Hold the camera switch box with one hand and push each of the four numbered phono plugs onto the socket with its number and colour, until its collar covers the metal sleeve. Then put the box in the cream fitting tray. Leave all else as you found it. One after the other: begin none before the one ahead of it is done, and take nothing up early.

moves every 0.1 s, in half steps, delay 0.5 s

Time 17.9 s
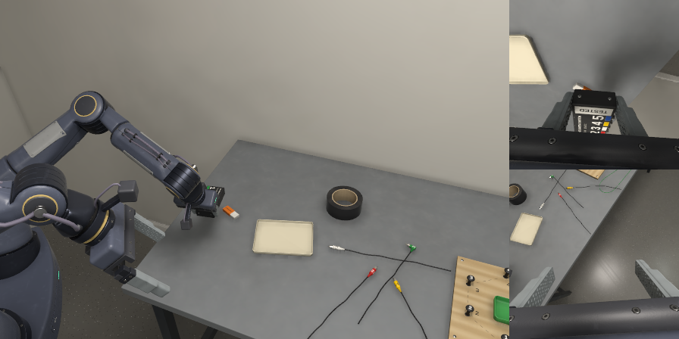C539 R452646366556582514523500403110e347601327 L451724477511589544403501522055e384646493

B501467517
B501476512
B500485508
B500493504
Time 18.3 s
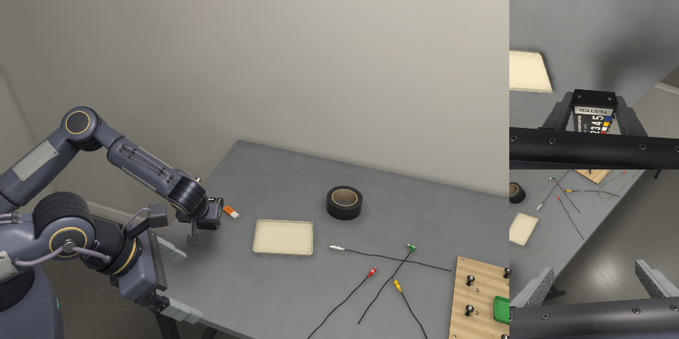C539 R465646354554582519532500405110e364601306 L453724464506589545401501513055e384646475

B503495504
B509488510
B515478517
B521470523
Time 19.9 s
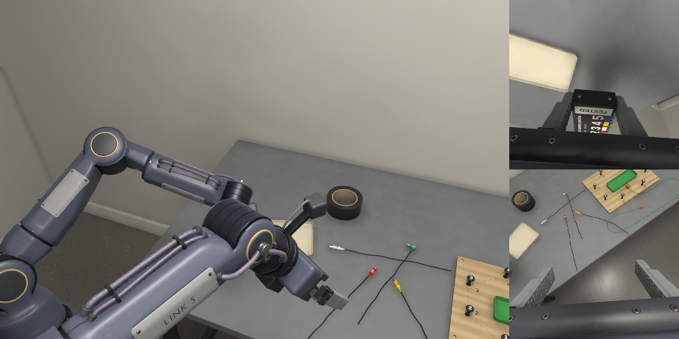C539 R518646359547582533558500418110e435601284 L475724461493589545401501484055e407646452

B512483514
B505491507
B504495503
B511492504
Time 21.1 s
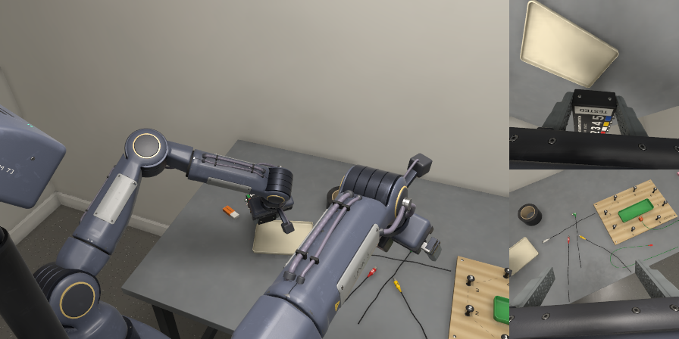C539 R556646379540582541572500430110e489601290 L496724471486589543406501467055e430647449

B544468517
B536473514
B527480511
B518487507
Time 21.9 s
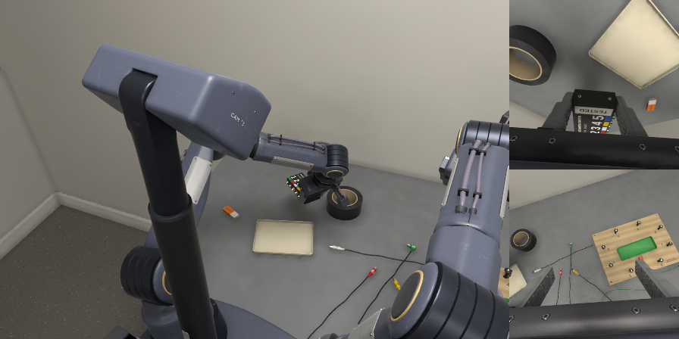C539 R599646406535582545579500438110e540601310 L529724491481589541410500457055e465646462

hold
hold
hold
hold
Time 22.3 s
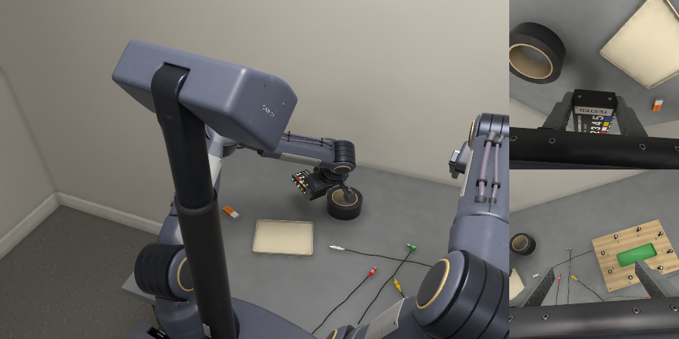C539 R603646409535582546580500439110e546601312 L532724494480589541410501456055e469646464

R499516510500500500460 L484494500500492496500
R499538523498500501460 L470490500499482489500
R497566540495500503460 L463488499498466479500
R495588550494500506500 L464488497496452468500
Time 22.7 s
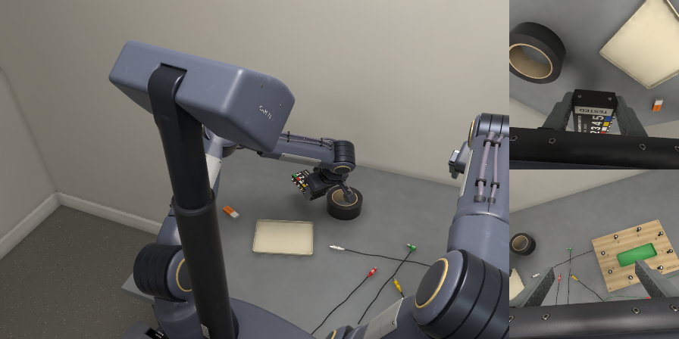C539 R603646409535582546580500439110e546601313 L532724494480589541410501456055e469646464

R496604559489500508460 L465488498494442464500
R496606559483502511460 L471488497492440464500e442492506
R497608561484502513460 L475490495491438466500e445498507
R497610561486500512464 L476492497489436467500e449494503
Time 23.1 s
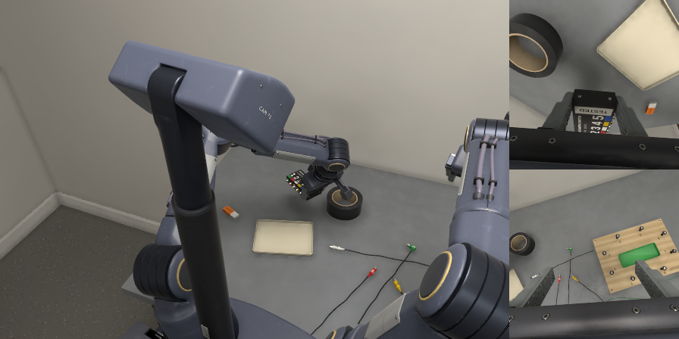C539 R603651413534583545580500439110e548600315 L528723494482590538415505447055e466645464

R494610560488500511500 L478490496488436470500e453490498
R496606559488500511500 L479490495487436473500
R496606559484500513500 L479490495486434474500
R495608557482502517500 L479492495485432476500
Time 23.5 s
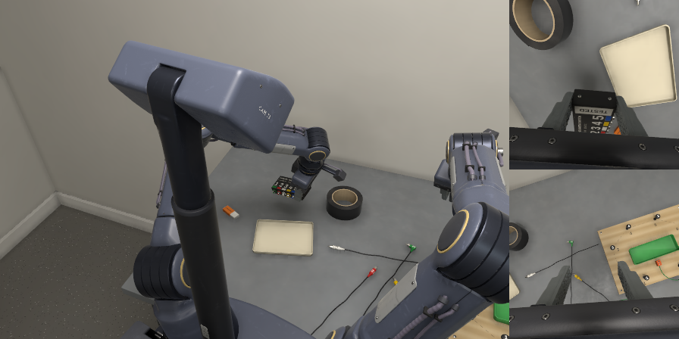C539 R603674426528589536579500439056e558601331 L522721493493596528449521417055e454641465

R494610556476502520500 L479492495482432480500
R496608552474500519500 L479490495479434482500e470500498
R495606553477500517500 L479490495476434486500e470504500
R494602551483500514500 L479490495475434486500e474502498
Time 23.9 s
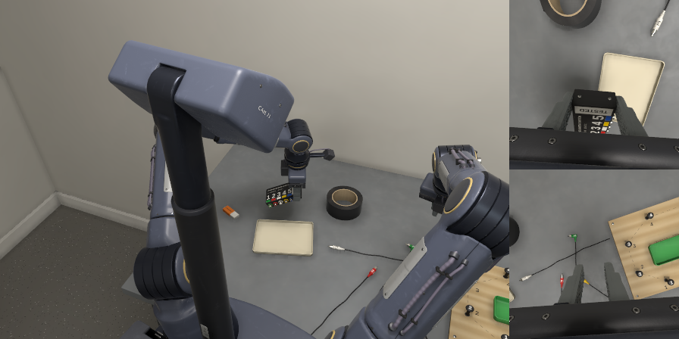C539 R602698439520595526579501439027e569608353 L517719493503598518499518402055e443639465

R496596543487500509500 L479490495472432490500e476500497
R497578533 L479490495470436491500e478502498
R498560522498500501500 L477490494469436494500e478504498
R499540512 L476488493466436496500
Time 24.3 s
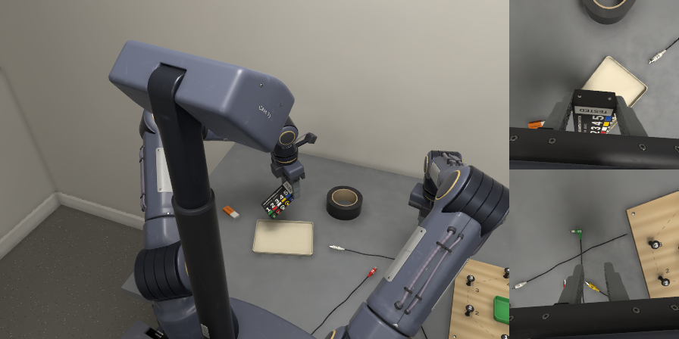C539 R601722452506599508578500438027e578625377 L513718492512599508549501413055e435637464

R502520504 L474486494464438497500
L472486495465440498500
L470486496469448501500
L469486497473456501500
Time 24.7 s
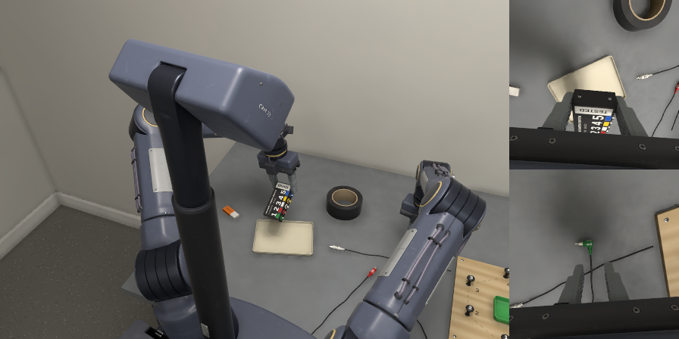C539 R600742461500600499578500438027e580645393 L509716492519598494584481449055e430637463

L469488497480470502500
L473490496489484501500
L485494497
L495496496498498501500
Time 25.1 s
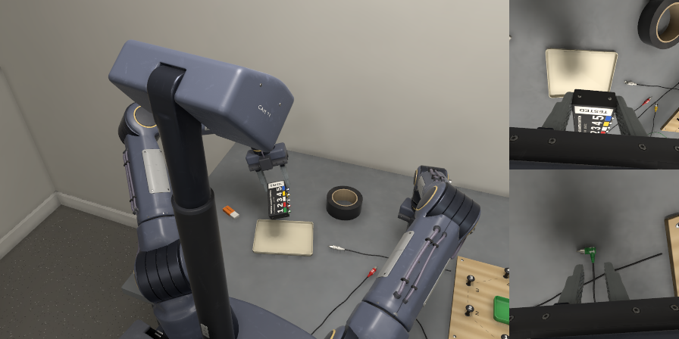C539 R600746462500600499578499438027e580651396 L503714491527594480596472498055e424637461

hold
hold
hold
hold
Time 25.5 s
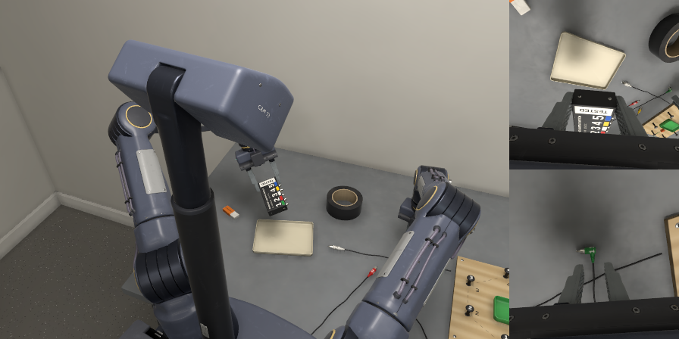C539 R600746462500600499578499438027e580650395 L497712491531592474595474520055e420635459

hold
R500498496
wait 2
L501498497
hold
R499506498500500500495
R497520499500502500500
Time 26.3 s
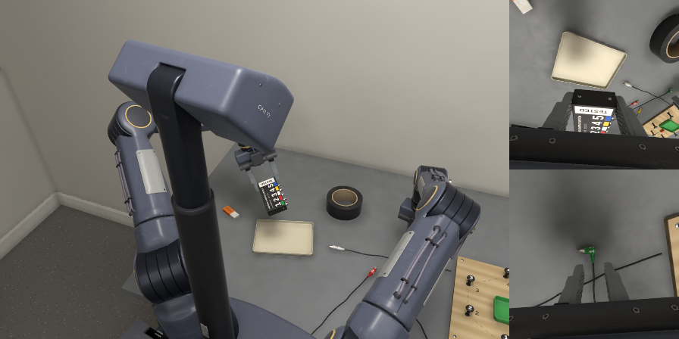C539 R600746462500600499578499438027e580650395 L497712491531592474594474521055e420635459

R497532499
R496542497503504501500
R496542497
R498532496
R501516497
hold
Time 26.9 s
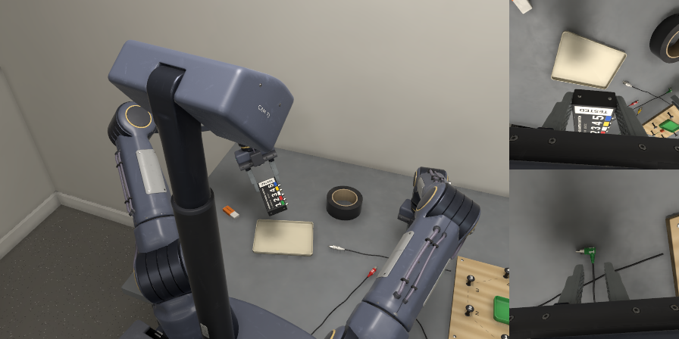C539 R600748462500600499578499437027e580651396 L497712491531592474594474521055e420635459

hold
R499498498500500500478
hold
hold
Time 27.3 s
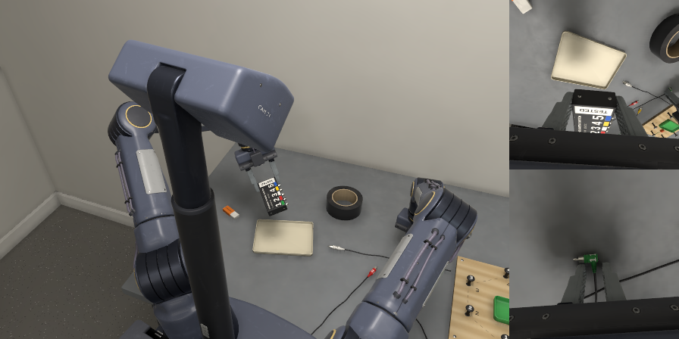C539 R600756462500600500577500436022e580656397 L497712491531592474594474521055e420635459

hold
hold
hold
hold
hold
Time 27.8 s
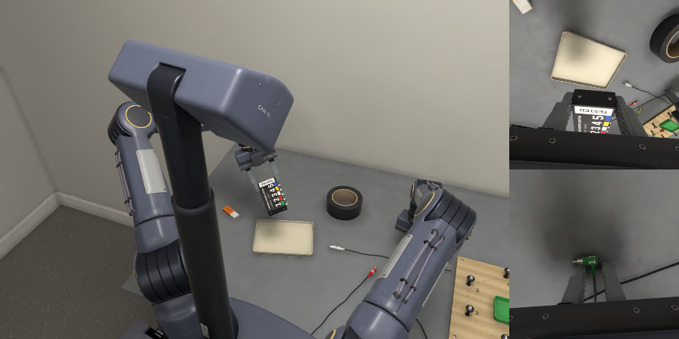C539 R600757462500600500577500436015e580657398 L497712491531592474594474521055e420635459

R495478498
R484452500502498499500
R458430502505492497500
R432420505507484496500
R415418507513474491500
R407424509522466486500
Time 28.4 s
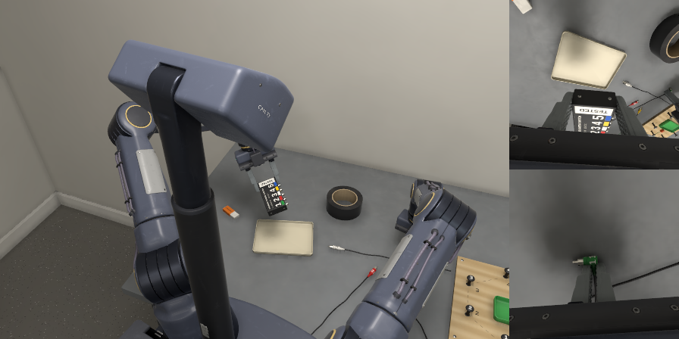C539 R600757462500600500577500436006e580657398 L497712491531592474594474521055e420635459

R404432511525458484500e462424468
R400436513524454482500
R397440510518452483500
R391440509509450484500
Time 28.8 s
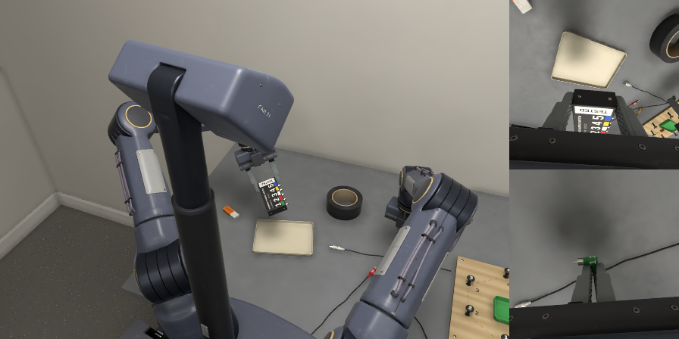C539 R589741463502600505582501443006e577644395 L497712490530592474594474521055e420635459

R393444508504452482500
R390448507500456479500
R387452509502462478500
R386458507503468480500
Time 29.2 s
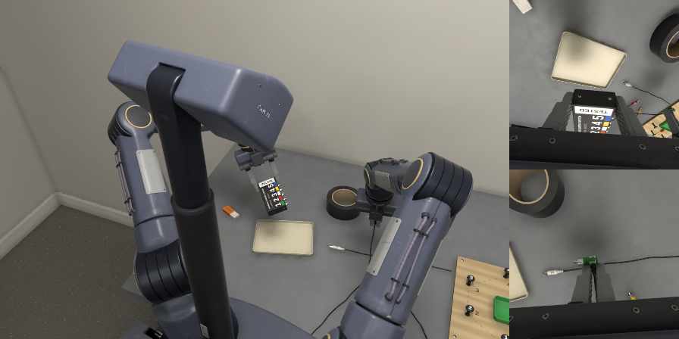C539 R568727466510596525596497471006e567626388 L497712491530592474594474521055e420635459

R396472506504478486500
R413486506502486492500
R437502505
R457512500e481512519
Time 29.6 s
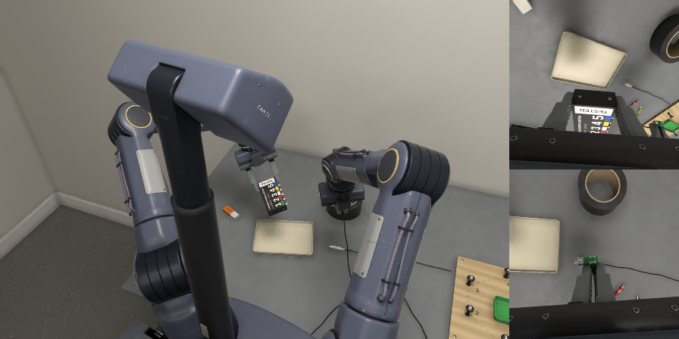C539 R544715468514594532598483506006e555617386 L497712491530592474594474521055e420635459

R481512499
hold
hold
hold
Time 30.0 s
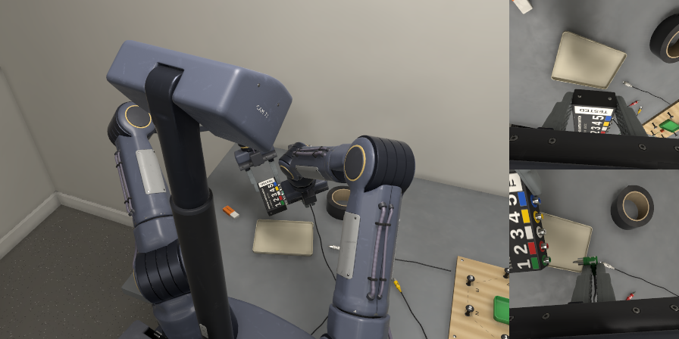C539 R522710470518592536594474520006e542614388 L497712491531592474594474521055e420635459

R500496496
R497494495
R495496496
R495500496
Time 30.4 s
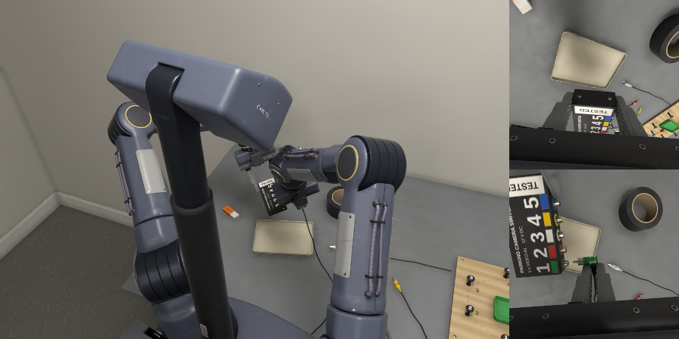C539 R519713470518592536595474520006e539616390 L497712491531592474594474521055e420635459

R493500495
R491500496
R490502494
R490502494 L503496496499498498500
R488502495499496503500 L505496497498496496500
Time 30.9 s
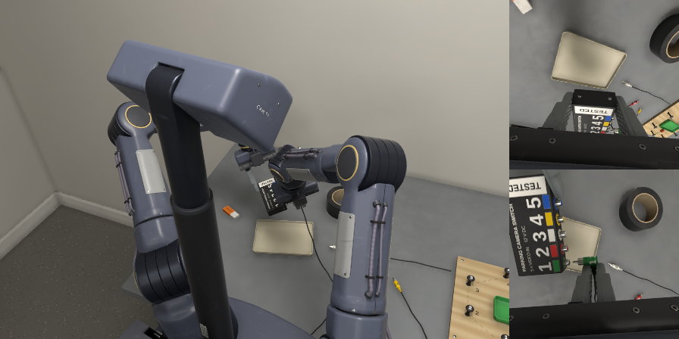C539 R518712470518592536595474520006e539616390 L497712491531592474594474521055e420635459

R486502496499492503500 L508494498499492494500e492508502
R484502495499492503500 L513492500499490494500
R480504493499492503500 L516492500498488492500
R481504494512488505500 L516492500498488492500
